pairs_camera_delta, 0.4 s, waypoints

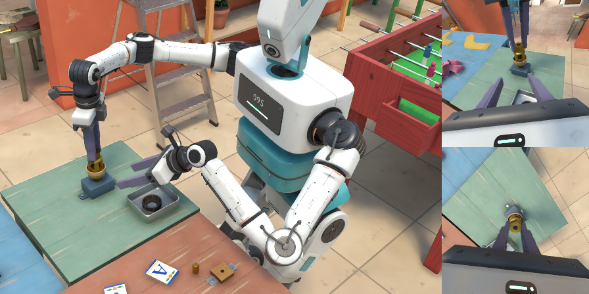R -360 15 1427, -6 79 62, 10 -61 79, 30. L -254 79 1393, -80 24 55, 35 -56 75, 70. Base. Camera 1051, 6 -79 -61

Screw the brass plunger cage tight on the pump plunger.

R: position x=-1 y=+0 z=+0 rotation rx=-3.0 ry=+40.7 rz=+31.6 grip=-30 | L: position x=+0 y=+0 z=+0 | base forward=+0 left=+0 turn_left=+0.0
